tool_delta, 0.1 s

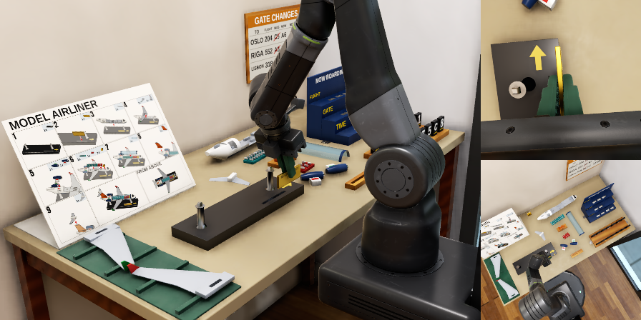R 98 511 1255, 23 93 28, 77 0 -64, 5. Base. Camera 596, -1 36 93, 100 4 0

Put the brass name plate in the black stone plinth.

R467487494500499500495
